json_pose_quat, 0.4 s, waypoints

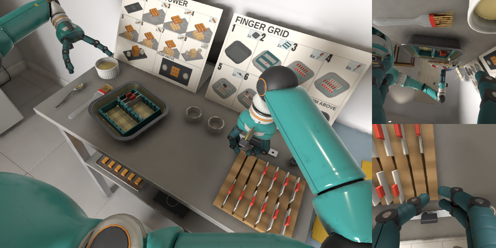R 430 -407 86, 1 2 -100, 28 96 2, 12, tips 0 -15 145, 12 14 146, -12 15 147. L 604 164 123, -41 -77 -49, 90 -44 -5, 126, tips 0 75 146, 12 -73 146, -12 -73 146. Camera 68 -328 594, 61 15 -78, 29 -96 4
{"right": {"position": [0.430, -0.407, 0.086], "rotation": [0.005, 0.144, 0.990, 0.011], "gripper": 0.012, "thumb": [0.000, -0.015, 0.145], "index": [0.012, 0.014, 0.146], "middle": [-0.012, 0.015, 0.147]}, "left": {"position": [0.604, 0.164, 0.123], "rotation": [0.247, 0.725, 0.467, -0.443], "gripper": 0.126, "thumb": [0.000, 0.075, 0.146], "index": [0.012, -0.073, 0.146], "middle": [-0.012, -0.073, 0.146]}}

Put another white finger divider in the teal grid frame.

{"right": {"position": [0.409, -0.479, 0.084], "rotation": [0.006, 0.128, 0.992, 0.004], "index": [0.012, 0.015, 0.147]}}
